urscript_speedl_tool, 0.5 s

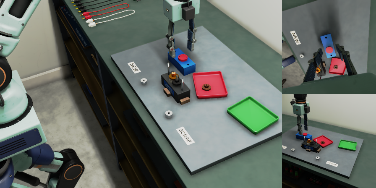R 84 670 961, 1 100 0, 90 -1 44, 57. Base. Camera 761, -5 67 74, 100 7 0

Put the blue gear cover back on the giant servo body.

speedl(in_tool([0.000, 0.000, 0.054, 0.00, 0.00, 0.00]), a=5)
rq_move(149)
set_base([0.000, 0.000, 0.000])
